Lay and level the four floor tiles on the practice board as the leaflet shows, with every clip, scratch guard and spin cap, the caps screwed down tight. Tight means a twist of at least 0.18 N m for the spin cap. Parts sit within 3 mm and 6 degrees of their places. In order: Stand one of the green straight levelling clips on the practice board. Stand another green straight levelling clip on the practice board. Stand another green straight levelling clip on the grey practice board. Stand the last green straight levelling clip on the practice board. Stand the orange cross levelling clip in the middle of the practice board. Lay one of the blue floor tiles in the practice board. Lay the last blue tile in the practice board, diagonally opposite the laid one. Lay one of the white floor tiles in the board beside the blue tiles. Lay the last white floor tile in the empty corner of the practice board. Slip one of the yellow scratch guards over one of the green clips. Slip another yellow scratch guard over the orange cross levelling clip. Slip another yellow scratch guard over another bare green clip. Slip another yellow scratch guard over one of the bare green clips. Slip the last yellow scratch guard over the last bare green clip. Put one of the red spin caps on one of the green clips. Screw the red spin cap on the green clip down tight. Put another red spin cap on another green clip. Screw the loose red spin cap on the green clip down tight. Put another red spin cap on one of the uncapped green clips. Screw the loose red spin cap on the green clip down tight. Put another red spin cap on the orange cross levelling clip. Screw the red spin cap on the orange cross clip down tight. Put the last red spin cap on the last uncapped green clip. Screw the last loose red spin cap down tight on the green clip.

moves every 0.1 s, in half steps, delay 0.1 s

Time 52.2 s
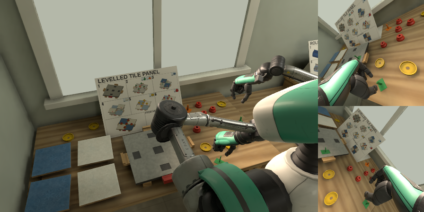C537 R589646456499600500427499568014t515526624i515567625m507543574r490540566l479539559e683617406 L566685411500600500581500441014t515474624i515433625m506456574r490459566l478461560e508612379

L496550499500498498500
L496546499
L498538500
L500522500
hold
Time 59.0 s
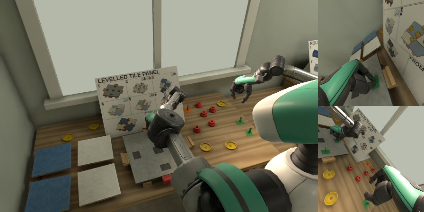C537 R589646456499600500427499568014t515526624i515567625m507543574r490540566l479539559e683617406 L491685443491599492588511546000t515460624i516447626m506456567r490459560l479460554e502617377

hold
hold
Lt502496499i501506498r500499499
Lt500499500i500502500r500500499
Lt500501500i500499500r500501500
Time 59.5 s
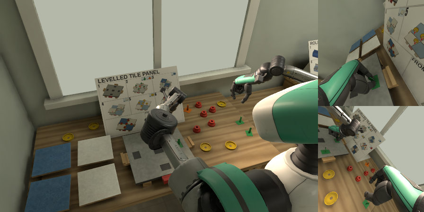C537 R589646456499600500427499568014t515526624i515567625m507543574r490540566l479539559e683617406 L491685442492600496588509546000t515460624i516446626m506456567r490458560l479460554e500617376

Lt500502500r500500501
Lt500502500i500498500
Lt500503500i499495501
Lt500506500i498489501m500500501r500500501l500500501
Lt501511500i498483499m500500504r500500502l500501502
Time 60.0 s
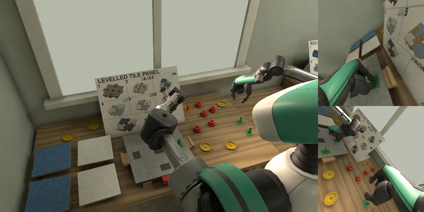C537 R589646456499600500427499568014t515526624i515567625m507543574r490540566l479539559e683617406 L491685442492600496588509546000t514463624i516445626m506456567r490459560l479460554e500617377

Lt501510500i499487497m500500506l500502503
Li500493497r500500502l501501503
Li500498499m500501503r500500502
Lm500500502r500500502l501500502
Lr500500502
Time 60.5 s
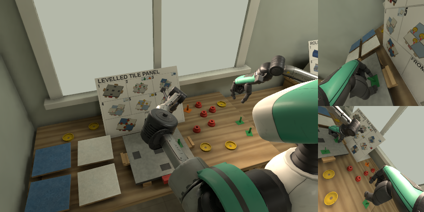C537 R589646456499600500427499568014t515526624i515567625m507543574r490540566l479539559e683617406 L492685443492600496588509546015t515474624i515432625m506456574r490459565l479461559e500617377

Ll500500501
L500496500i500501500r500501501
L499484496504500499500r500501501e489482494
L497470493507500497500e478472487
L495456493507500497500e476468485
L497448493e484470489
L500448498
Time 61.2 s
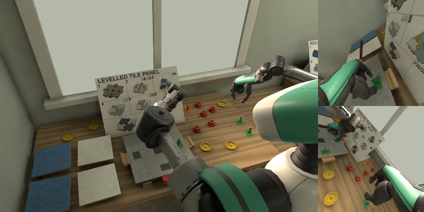C537 R589646456499600500427500568014t515526624i515567625m507543574r490540566l479539559e683617406 L491679442494600500588506547015t515474624i515432625m506456574r490460566l479461559e496610374

L500460500
L500478500
L500492500
hold
hold
B501503500
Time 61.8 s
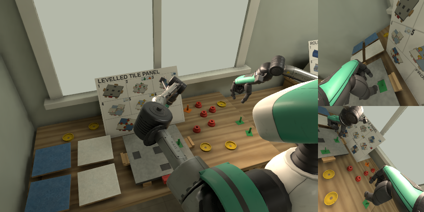C537 R589646456499600500427499568014t515526624i515567625m507543574r490540566l479539559e683617406 L491672442494600500588505547015t515474624i515432625m506456574r490460566l479461559e496608373

B506513498
B512527496
B517539495
B521548494
B524554493
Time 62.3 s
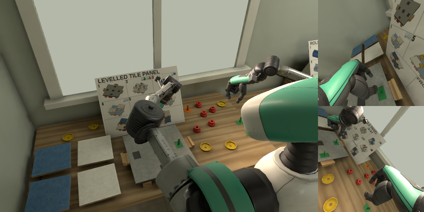C537 R577646457499600500428499569014t515526624i515567625m507543574r490540566l479539559e668617406 L479671443494600500589506546015t515474624i515432625m506456574r490460566l479461559e480608375

B525555492
B523552493
B520545494
B515534495
B510521497
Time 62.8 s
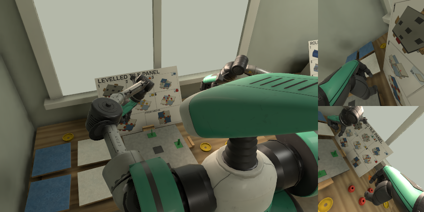C537 R551646459500600500429500571014t515526624i515567625m507543574r490540566l479539559e642617405 L453672448494600500590505543015t515474624i515432625m506456574r490460566l479461559e454608379

hold
hold
hold
hold
hold
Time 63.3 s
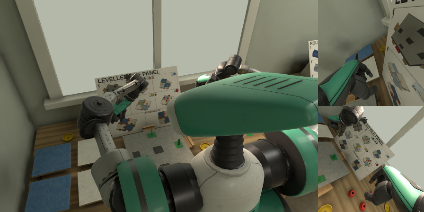C537 R549646459499600500430499571014t515526624i515567625m507543574r490540566l479539559e640617405 L451671448494600500590506543015t515474624i515432625m506456574r490460566l479461559e452608380

hold
hold
hold
hold
hold
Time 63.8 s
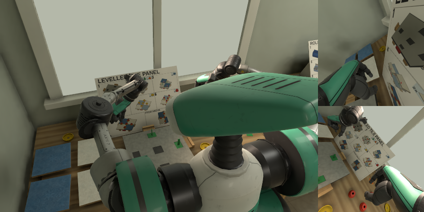C537 R548646459499600500430499571014t515526624i515567625m507543574r490540566l479539559e640617405 L450672448494600500590506543015t515474624i515432625m506456574r490460566l479461559e452608380

R523512498500508500500 L483486482500510498500
R549526498500518500500 L465470460500520498500
R576540495500528500500 L447454440500528498500
R591548494500534500500 L437446428498536498500
R599554493500538500500 L432442423497538495500e411462393
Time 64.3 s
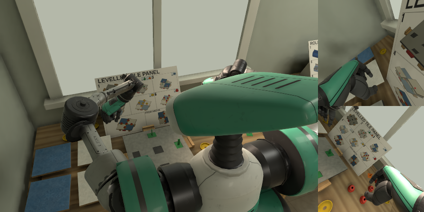C537 R560652459499600500441499581014t515526624i515567625m507543574r490540566l479539559e649618395 L442665440495600501596504528015t515474624i515432625m506456574r490460566l479461559e435601366

R601554496500538498500 L432442423497538495500e424468389
R601554496498538498500 L434442424496538497500e434480383
R600552498498538500500 L435444426496538497500e442496380
R601556496500538500500 L443454436496532497500e457508398
R599556495500536498500 L456462453498524498500e473510421
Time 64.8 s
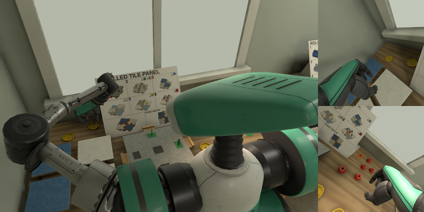C537 R586667458499600500472500596014t515526624i515567625m507543574r490540566l479539559e659618377 L425650420499600501600501493015t515474624i515432625m506456574r490460566l479461559e419597336

R599554495500536498500 L476478475498514500500
R598554497498536498500
R584544498500532500500 L500500500
R564534498500524500500
R535518497500514498500
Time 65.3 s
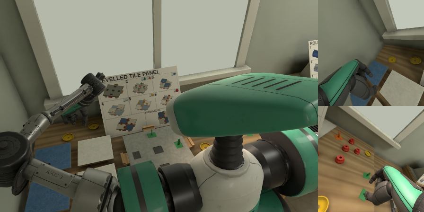C537 R610680457499600500503500600014t515526624i515567625m507543574r490540566l479539559e662615366 L421647415500600500599500484015t515474624i515432625m506456574r490460566l479461559e417598330

hold
R500500500
hold
hold
hold
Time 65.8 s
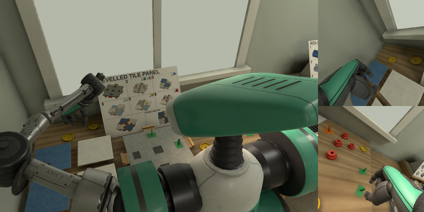C537 R613681457500600500507500600014t515526624i515567625m507543574r490540566l479539559e663615365 L420647415500600500599500485015t515474624i515432625m506456574r490460566l479461559e417598330

R500518500
R502536502500500502500
R502548502
R502548500
R502542500
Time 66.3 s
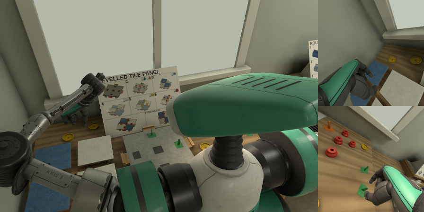C537 R613689457499600500507500600014t515526624i515567625m507543574r490540566l479539559e662616368 L421647415500600500599500485015t515474624i515432625m506456574r490460566l479461559e417598330

R502534500
R500520500
hold
R500500500
hold
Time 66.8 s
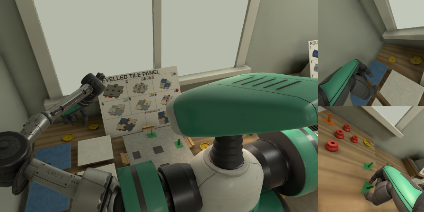C537 R614695458499600500507500600014t515526624i515567625m507543574r490540566l479539559e662617370 L421647415500600500599500485015t515474624i515432625m506456574r490460566l479461559e417598330

Rt500503500i500498500
Rt500505500i500496500
Rt500505500i500496500
Rt500505500i500495500
Rt500504500i501495500
Rt500504500i501495500
Rt500504500i501495500
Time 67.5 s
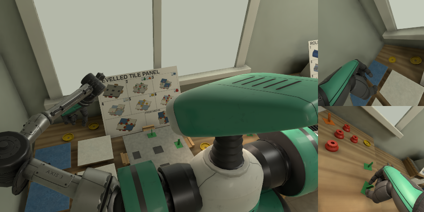C537 R614695458499600500507500600004t515533624i516561625m507543574r490540566l479539559e662617369 L421647415500600500599500485015t515474624i515432625m506456574r490460566l479461559e417598330

Rt500504500i500495500
Rt500504500i500495500
Rt500505500i501495500
Rt500505500i501495500
Rt500503500
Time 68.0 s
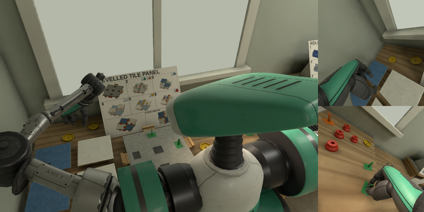C537 R614695458499600500507500600000t515539625i517554626m506543574r490540566l479539559e662617369 L421647415500600500599500485015t515474624i515432625m506456574r490460566l479461559e417598330

Rt500504498i500495498m500500499
Rt501506497i501494497m500500497r500500497l500500497
Rt501508498i501494498
Rt501508498i501493498m500500497r500500497
Ri501492498m500500497r500500497l501501498
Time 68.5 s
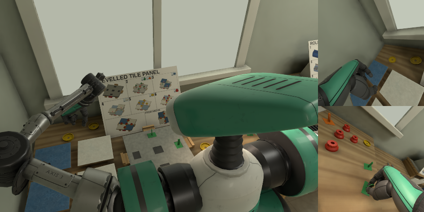C537 R614695458499600500507500600000t515540624i517553626m506543571r490540563l478539557e662617369 L421647415500600500599500485015t515474624i515432625m506456574r490460566l479461559e417598330

Rm500500497l501501498
hold
Rm500501498r500501498l500501498
R500496500
R498472500
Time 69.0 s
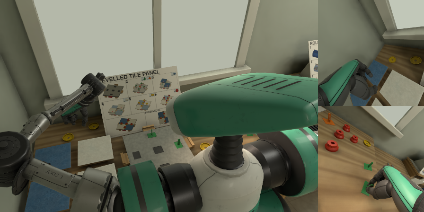C537 R614695458499600500507500600000t515540625i516553626m506544567r491541559l479541554e662617369 L421647415500600500599500485015t515474624i515432625m506456574r490460566l479461559e417598330

R495446497e503500484
R472428488498498500500
R443426480498496500500
R416438473500494500500
R400454468500492500500
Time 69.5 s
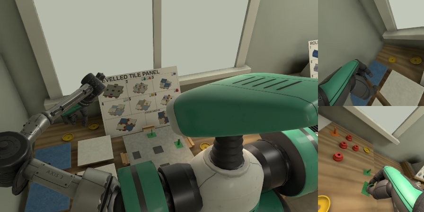C537 R603679454500600500504500600000t515540625i516553626m506544567r490541559l479541553e662616369 L421646415500600500599500485015t515474624i515432625m506456574r490460566l479461559e417598330

R395466465500490500500
R393472464498490500500
R393478464498492500500
R391484464500492500500
R391490464500490500500e452514586
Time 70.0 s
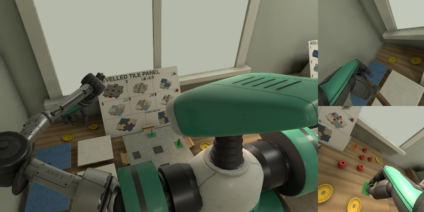C537 R575672444500600500496500600000t515540625i516553626m506544567r490541559l479541553e656620386 L421647415500600500599500485015t515474624i515432625m506456574r490460566l479461559e417598330

R391496464500490500500
R391496464500490500500
R389502462498490500500
R389500464498492500500
R391500464500492502500e399510576
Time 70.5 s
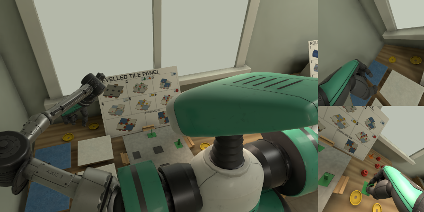C537 R547671435500600500488500599000t515540625i516553626m506544567r490541559l479541553e636625409 L421647415500600500599500485015t515474624i515432625m506456574r490460566l479461559e417598330

R391498462500490502500
R391500462500490500500
R391500462500490500500
R391502462502490500500
R391504464502490500500
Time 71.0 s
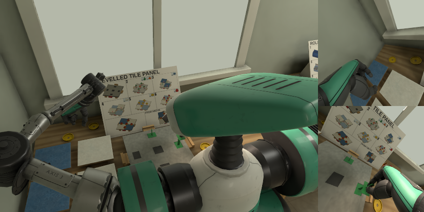C537 R518671425500600500479500598000t515540625i516553626m506544567r490541559l479541553e606627423 L421647415500600500599500485015t515474624i515432625m506456574r490460566l479461559e417598330

R391506464500492502500
R391510462500492502500
R393512462500490502500
R393516464502490500500
R397518465502492500500 L500498500
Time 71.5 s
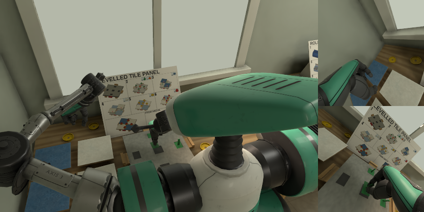C537 R489674415501600500472500596000t515540625i516553626m506544567r490541559l479541553e576628423 L421647415500600500599500485015t515474624i515432625m506456574r490460566l479461559e417598330

R412518470500492502500
R433514478500494502500e441512478
R464506489
R489502496
hold
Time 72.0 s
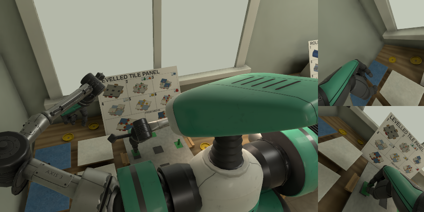C537 R475677410501600500468500595000t515540625i516553626m506544567r490541559l479541553e562630418 L420646415500600500599500485015t515474624i515432625m506456574r490460566l479461559e417598330

hold
hold
hold
R502504500506500501500
R502510502512504500500
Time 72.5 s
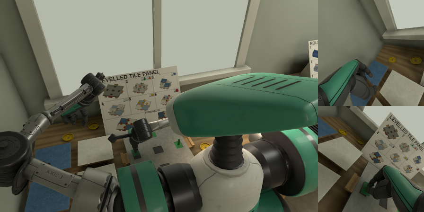C537 R475678410500600501468499595000t515540625i516553626m506544567r490541559l479541553e563630418 L420647415500600500599500485015t515474624i515432625m506456574r490460566l479461559e417598330

R504516503518506500500e483488495
R504518503523508498500
R504518503523506498500
R502514502516506499500
R502512502508504500500
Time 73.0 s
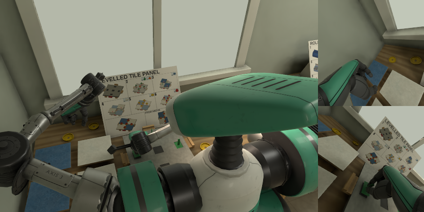C537 R476682411501598518473482595000t515540625i516553626m506544567r490541559l479541553e558628417 L420647415500600500599500485015t515474624i515432625m506456574r490460566l479461559e417598330

R502512500e493490496
R500508500
R500504498
R499504496
R497502493
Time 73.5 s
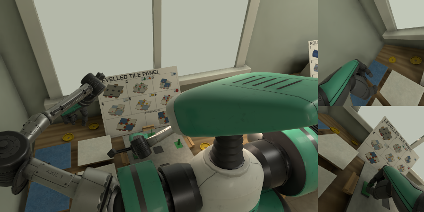C537 R476684411501598520474481595000t515540624i516553626m506544567r490541559l479541553e557627416 L420646415500600500599500485015t515474624i515432625m506456574r490460566l479461559e417598330

R496502491
R498502491
R498502498493500505500
R502504500486498509500t503506498m500500499
hold
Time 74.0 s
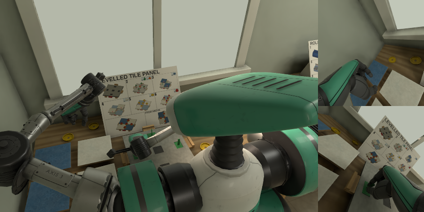C537 R475684410498599515474485596000t514541624i516553626m506544567r490541559l479541553e559628417 L421646415500600500599500485015t515474624i515432625m506456574r490460566l479461559e417598330

R500502500495500503500
hold
hold
R500500500
L500500500
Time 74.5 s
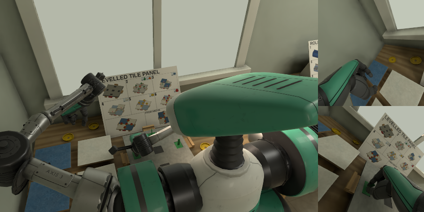C537 R475684411497599513475487596000t515540624i516553626m507544566r490541559l479541553e560628417 L421646415500600500599500485015t515474624i515432625m506456574r490460566l479461559e417598330

hold
hold
R500500500
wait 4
Rt501503499i501496499
Rt500499500i500501500
hold
Rt500499500i499502500
Rt500499500i499504501
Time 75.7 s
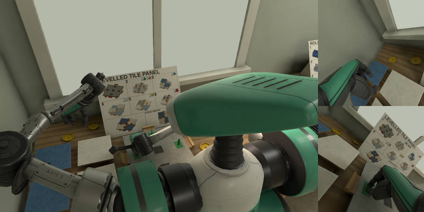C537 R475684411497599513475487596000t515538625i517553626m507544566r490541559l479541553e560628417 L420647415500600500599500485015t515474624i515432625m506456574r490460566l479461559e417598330

Rt500497499i499506500
Rt501491499i498516500m500499503r500500502l500499502
Rt500488500i498517500m500499505l500499504
Rt500492500i499512499m500500506l500499504
Ri500503499m500500505r500500502l500499504
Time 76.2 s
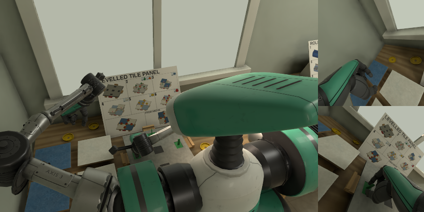C537 R475684411497599513475487596012t515528624i515568627m507543570r491541561l479540556e560628417 L420647415500600500599500485015t515474624i515432625m506456574r490460566l479461559e417598330

Rt500499500m500500502
Rm500500502r499500502
Rr499500502
hold
R500490500498500502500r500500502
R502478502495500503500
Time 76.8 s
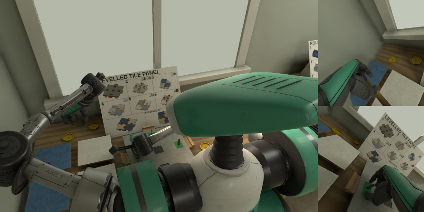C537 R475684411497599512475487596015t515526624i515568626m507543574r490541564l478539559e560628417 L420647415500600500599500485015t515474624i515432625m506456574r490460566l479461559e417598330

R503464505495500503500
R503452505496500501500r500499501
R502448502498500502500
R500454500
R500470498
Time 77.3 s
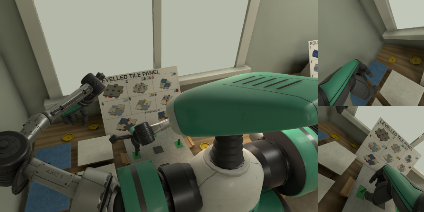C537 R476673411495599510475489596015t515526624i515568626m507543574r490540566l478539559e562623419 L420647415500600500599500485015t515474624i515432625m506456574r490460566l479461559e417598330

R500486500
hold
R500500500
hold
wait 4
R522496511500506500500e515482507
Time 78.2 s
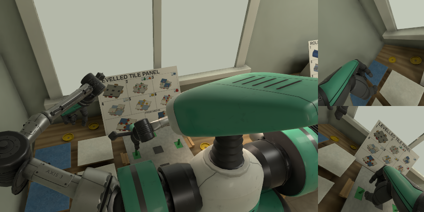C537 R476671411495599510475489596015t515526624i515568626m507543574r490540566l478539559e562622419 L420647415500600500599500485015t515474624i515432625m506456574r490460566l479461559e417598330

R548490524498514500500e532472513
R572482537498524500500
R589480544498528500500e566470519
R597482548498530500500e574452517
R596482550496532497500e573446511
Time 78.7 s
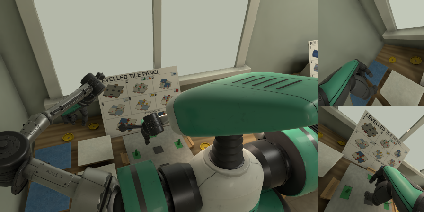C537 R492668420496599509492490599015t515526624i515568626m507543574r490540566l478539559e577614423 L420647415500600500599500485015t515474624i515432625m506456574r490460566l479461559e417598330

R596484550496532497500e575450505
R598488550496532497500e577460501
R600492551496532499500e580478498
R600496551498532500500e578494495
R598498550498532500500e579498491
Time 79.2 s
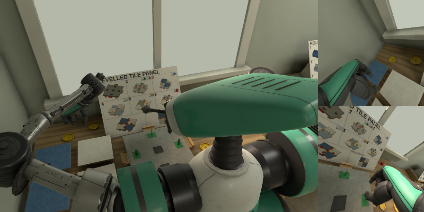C537 R517665433499600507520493598015t515526624i515568626m507543574r490540566l478539559e597606423 L420646415500600500599500485015t515474624i515432625m506456574r490460566l479461559e417598330

R598500550496532497500
R598496550498532498500
R598502550498530500500
R598500550498530500500
R600498551498532500500
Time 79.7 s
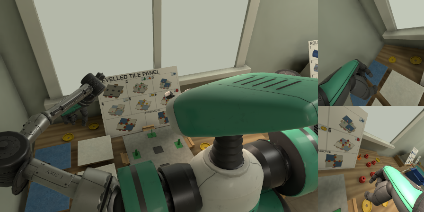C537 R543665446501600505547495588015t515526624i515568626m507543574r490540566l478539559e618608419 L420647415500600500599500485015t515474624i515432625m506456574r490460566l479461559e417598330

R598498550498532500500
R598500550498532500500
R598504548498532500500
R598508548498530500500
R596516550500530500500
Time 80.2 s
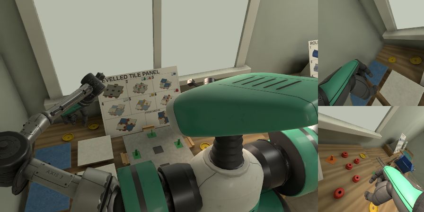C537 R569666459501600502570497571015t515526624i515568626m507543574r490540566l478539559e632611411 L420647415500600500599500485015t515474624i515432625m506456574r490460566l479461559e417598330

R596524550500530500500
R593532547498530502500e524510482
R591538545500530502500e517508487
R589544544500528500500
R587544544500526500500
